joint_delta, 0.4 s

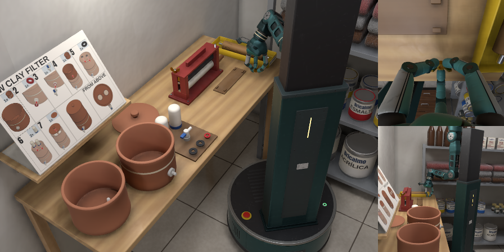R joints -4 -9 103 39 -102 81, 304 82 826, 1 0 -100, 32 -95 0, 11, tips 0 -13 152, 11 6 152, -14 8 152. Torso joints 780. Base. Camera -1302 530 2021, 73 -6 -68, -13 -99 -6

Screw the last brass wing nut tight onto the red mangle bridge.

R502494518506495501489t500508497i488494494m512493494 B500500500
